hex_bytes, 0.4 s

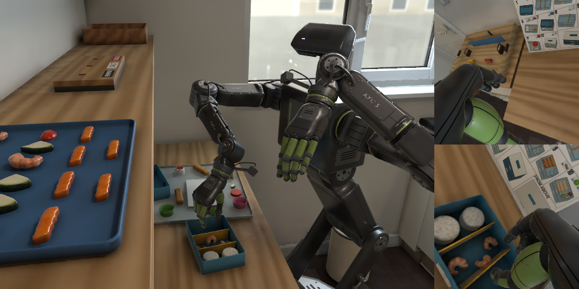R -19 651 922, -1 100 0, -69 -1 -73, 26, tips 15 19 125, 15 75 126, 6 43 74, -10 40 67, -21 39 59. L 178 366 735, 1 100 0, 64 0 77, 96, tips 15 12 123, 21 -106 124, 4 -106 125, -13 -107 122, -28 -104 102. Base. Camera 740, 0 40 92, 100 0 0

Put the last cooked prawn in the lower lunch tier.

7FB7C87FC800805B8ABCE800800800800800800800800800800800800800800800800800800800800800000800800800800800800800800800800800800800800800800800800
